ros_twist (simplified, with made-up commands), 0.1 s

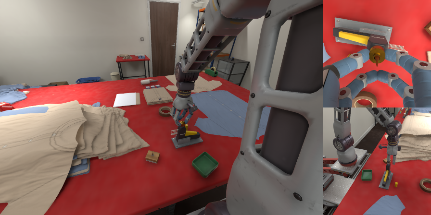R 718 -55 150, 0 -1 -100, -19 98 -1, 18, tips 19 -16 146, 18 18 146, -18 5 142, -18 -5 142. Base. Camera 321 165 527, 80 -23 -55, -28 -96 0

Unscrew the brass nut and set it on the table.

twist: {linear: {x: -0.021, y: 0.029, z: 0.005}, angular: {x: 0.00, y: 0.03, z: 2.13}}
gripper: {position: 0.003}
thumb: {thumb_x: 0.000, thumb_y: 0.000, thumb_z: 0.000}
index: {index_x: 0.000, index_y: 0.000, index_z: 0.000}
middle: {middle_x: 0.000, middle_y: 0.000, middle_z: 0.000}
ring: {ring_x: 0.000, ring_y: 0.000, ring_z: 0.000}
cmd_vel: {linear: {x: 0.000, y: 0.000}, angular: {z: 0.00}}
